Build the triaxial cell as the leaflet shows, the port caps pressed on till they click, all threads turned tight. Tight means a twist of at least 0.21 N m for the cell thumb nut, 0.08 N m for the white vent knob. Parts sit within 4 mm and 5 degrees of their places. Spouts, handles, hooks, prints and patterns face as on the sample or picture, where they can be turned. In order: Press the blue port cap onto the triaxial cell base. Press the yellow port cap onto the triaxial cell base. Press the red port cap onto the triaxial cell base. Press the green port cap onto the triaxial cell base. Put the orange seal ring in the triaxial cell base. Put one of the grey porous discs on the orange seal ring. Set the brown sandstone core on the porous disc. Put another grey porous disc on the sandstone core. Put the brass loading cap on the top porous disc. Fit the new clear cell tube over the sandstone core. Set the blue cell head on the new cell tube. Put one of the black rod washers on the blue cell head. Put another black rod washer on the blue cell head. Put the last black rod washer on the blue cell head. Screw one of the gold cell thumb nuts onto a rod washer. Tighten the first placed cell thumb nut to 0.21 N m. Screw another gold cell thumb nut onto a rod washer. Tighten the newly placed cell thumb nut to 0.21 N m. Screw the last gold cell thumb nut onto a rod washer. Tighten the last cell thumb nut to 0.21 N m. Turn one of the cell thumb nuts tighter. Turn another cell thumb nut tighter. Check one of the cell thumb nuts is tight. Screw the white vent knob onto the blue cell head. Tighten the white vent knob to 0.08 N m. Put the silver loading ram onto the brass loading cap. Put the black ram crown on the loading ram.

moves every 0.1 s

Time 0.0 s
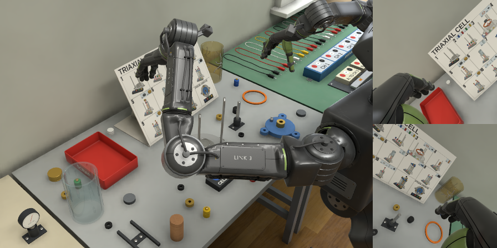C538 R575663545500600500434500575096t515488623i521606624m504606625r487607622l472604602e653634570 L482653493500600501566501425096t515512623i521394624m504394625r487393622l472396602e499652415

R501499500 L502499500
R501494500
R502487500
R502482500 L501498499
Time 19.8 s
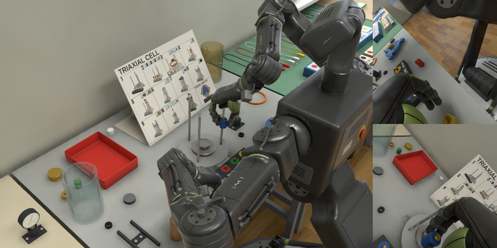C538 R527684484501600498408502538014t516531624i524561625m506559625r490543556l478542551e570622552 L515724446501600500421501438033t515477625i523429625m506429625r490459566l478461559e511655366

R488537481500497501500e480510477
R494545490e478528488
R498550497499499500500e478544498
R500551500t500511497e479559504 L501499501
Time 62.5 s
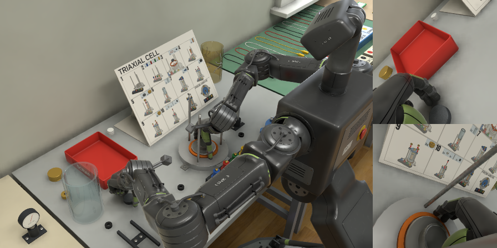C538 R514731514499600499463500593096t516487623i523600625m503597624r487612619l472610599e563673557 L456736460500600501562501422051t515486624i524420625m506420625r490460566l478461560e499662375

hold
hold
Rt500506502i500497501m500498501 Lt500494500i500505500m500504500
R502501501t500501500i500500501m500500501
R502500501t500498500i500502500m500502500r500502499l500502498 Li500505500m500504500
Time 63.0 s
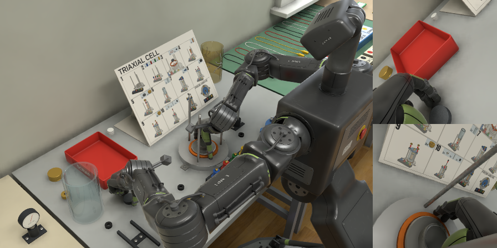C538 R514731514499600499463501593096t517486622i523602626m503598624r487612619l472610599e563673557 L456736460500600501562500422042t515481624i524424625m506424625r490460566l478461560e499662376

R501498500t500496499i500504499m500504500r500505497l500504497 Lt500496500i500505500m500504500
R501492500t500494498i500508497m500514498r500510493l500507494 Li500505500m500504500
R501483500t499495497i499514494m500514497r500508494 Lt500497500i500505500m500504500
R501470500t499498498i499510495m501509498r500502498l500499500 Lt500497500i500505500m500504500
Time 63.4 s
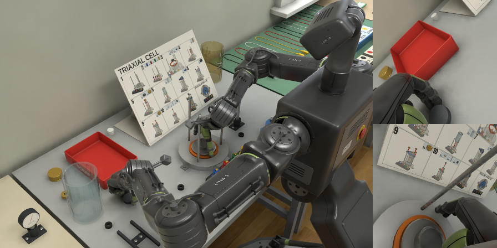C538 R514726514500600498463502593096t516480620i522609623m503612622r487621612l472615594e563672558 L456736460500600501562500422035t515479624i524429625m506428625r490460566l478461560e499662376

R501459500t499501499i499506497r500496503l500496504e497471501 Lt500501500i500501500m500504500
R501453501r500492506l500495504e497451501 Li500499500m500504500e500499500
R503451502i499504498r500493505l500498501e501440500 Lt500498500i500502500m501500500
R510452505500498500500l500499501e510439504 Lt501491499i500504499m500501499r500500499l501500499
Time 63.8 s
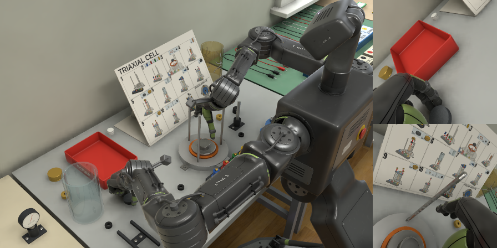C538 R515706515499600498462502592096t516482619i521610622m504612622r487614618l472610598e563653559 L456736460500600501562500422035t515480624i524430626m506430625r490460566l478461560e499662376

R517457510500495500500e519443508 Lr500500497l501500497
R527471516500492500500e527462519 L502497500t500494499
R536487521499490499500e531484527 L502494501t500494499i499504499r500500497
R538500524499489499500 L501488501t500493498i499505499m500503499r500500497l500500497
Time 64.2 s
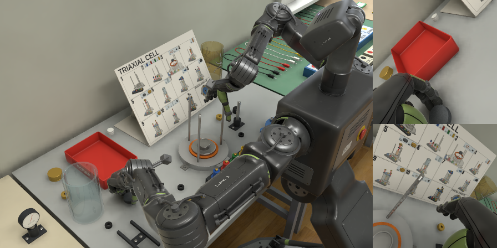C538 R527696522499600498450502587096t516482619i521611622m504612622r487613619l472610599e574636567 L456734460500600501562500422033t515478624i524430625m506430625r490460562l479461557e500662375

R537507525499489499500 L501481501
R534512525500489499500 L502469501t501492498i499506499r500500497
R530513525500488500500 L505457503t501492499r500499497l501499498
R527513527499488500500 L510452507500499501500t501491499l501499498
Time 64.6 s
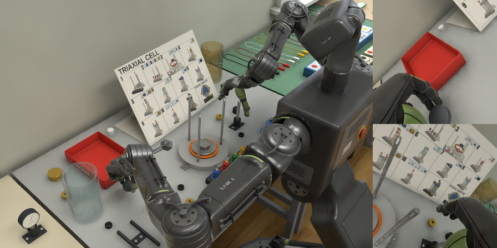C538 R541701534500600498435501576096t516482619i521611622m504612622r487613619l472610599e591640581 L457720461500600501562501422032t515478624i524431625m506430625r490460559l479460554e502663373

R524513531499488499500 L516453513500498501500t501490499m500504499r500499498l500499498
R521512537500488499500e559513521 L522458520499497500500t502489498i499507499l500499498
R520512541500489500500e566513516 L528464526499497500500r499499498
R523512542499490500500e572515510 L531470529500497500500l500499499
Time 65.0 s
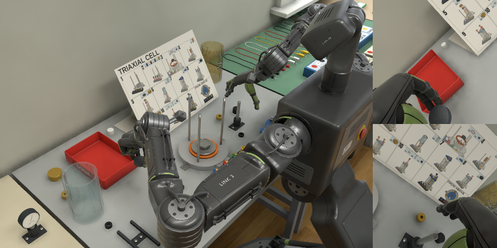C538 R549706551500600498423501564096t516482619i521611622m504612622r487613619l472610599e618646591 L467703471500600501566501425032t515477624i524431626m506430625r490459557l479459552e499660376

R527511542499490500500 L533473530500497500500t501489498i499507498m500504499r499499499
R531509540500491500500 L534474530500496500500
R535509537500492500500 L535475530500496500500
R540509531500492500500 L535475531500496500500r500498499e479470540
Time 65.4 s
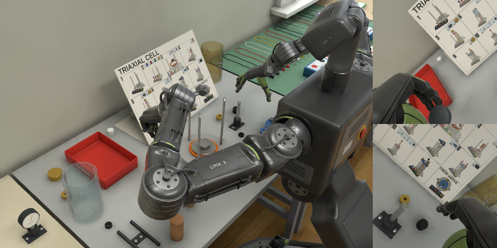C538 R563711569500600499415501553096t516482619i521611622m504612622r487613619l472610599e650654590 L482692484500600500570501428032t515477624i524431625m506431625r490458556l478459551e489652389

R544508526500492500500 L534475531500496500500e482466543
R547508520500492501500 L534474530500496500500e486466546
R549509515500491501500 L535475530501497499500e492465547
R550509509500491500500 L534475530501497499500
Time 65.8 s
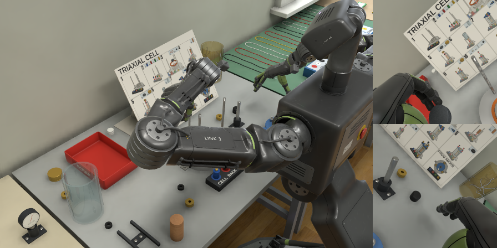C538 R584715579499600500409500542096t516482619i521611622m504612622r487613619l472610599e680661574 L497681498500600501574500432032t515477624i524431625m506431625r490457556l478458551e483637409

R550509504500491500500 L533476530500496500500
R549510498500490500500e541513443 L534480531500496500500
R548512493500489500500e532510443 L534489531500497499500
R541512490500489500500e523507450 L528511525500497499500
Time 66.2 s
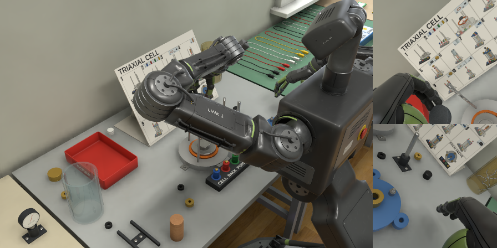C538 R606720578499600500404499529096t516482619i521611622m504612622r487613619l472610599e699667549 L511675512500600500577500437032t515477624i524431625m506431625r490457556l478458551e485623432

R533512491500490499500 L519533517
R520512495500493499500 L508546508501499500500
R509512499500496499500 L501550502e494520520
R502508501 L498551499e493523516
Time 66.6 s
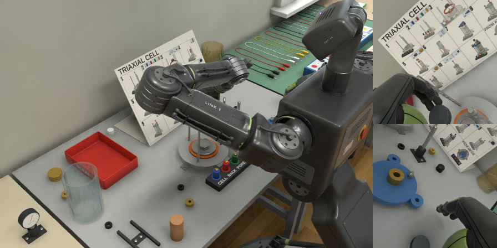C538 R614726577500600501402500520096t516482619i521611622m504612622r487613619l472610599e703667538 L515695515500600500579500438032t515477624i524431625m506431625r490457556l478458551e484628445

R500502501 L499551499e494526518
R500499500500500500500 L500549500
L500545499
L499534499
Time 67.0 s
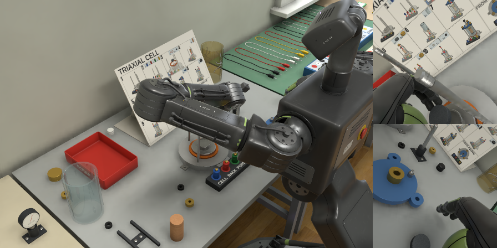C538 R614726577500600501402500520096t516482619i521611622m504612622r487613619l472610599e703667538 L514716515499600499579500438032t515477624i524431625m506431625r490457556l478458551e481640452

R499499499 L499521499
L500509499
L500502499
hold
hold
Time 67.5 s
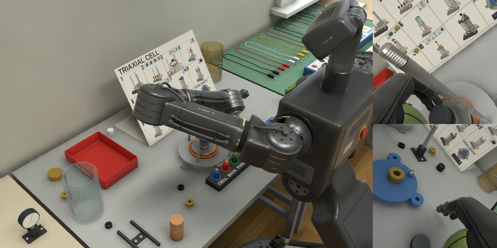C538 R614726577500600501402500520096t516482619i521611622m504612622r487613619l472610599e703667538 L514720515499600500579500438032t515477624i524431625m506431625r490457556l478458551e480644454

hold
Lt500489498
R498499499 L498499499
R497499499 L498500498
hold
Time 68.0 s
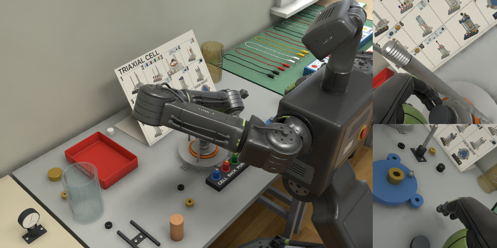C538 R613726577500600501402500520096t516482619i521611622m504612622r487613619l472610599e703667539 L514720515499600500579500438032t514477624i524431625m506430625r490457556l478458551e480644454

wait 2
L500499500
L500500500500500499500
L500503500
L499506499
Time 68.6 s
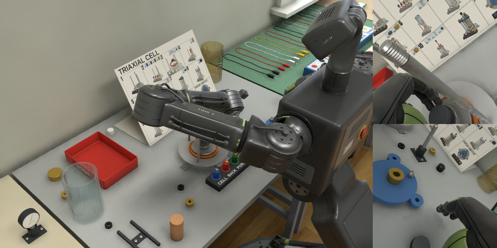C538 R613726577500600501402500520096t516482619i521611622m504612622r487613619l472610599e703667539 L514721515500600500579500438032t514477624i524431625m506430625r490457556l478458551e480645454

L499507499
L499506500e501502503
L500504500e501499503
hold
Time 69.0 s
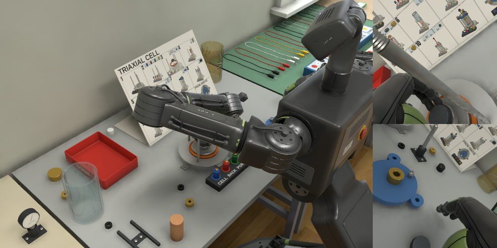C538 R613726577500600501402500520096t516482619i521611622m504612622r487613619l472610599e703668539 L514723515500600500579500438032t514478624i524431625m506431624r490457556l478458551e480646455

hold
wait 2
Rt500502502i501501500m500499501r500492502
Rt500504503i502498501m501497502r500459499l501478508
Rt500506503i503496502m502495503r502432473l505445501
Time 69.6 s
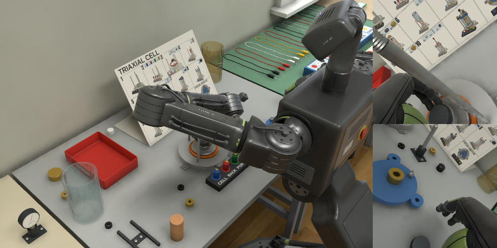C538 R613726577500600501402500520096t515484622i522610623m505611623r487586621l473597605e703667539 L514723515500600500579500438032t514478624i524431625m506431624r490457556l478458551e480646455

Ri502495502m502495502r502440454l507433473
Rr503471451l505455454
Rr501494472l503483464
Rl501499483
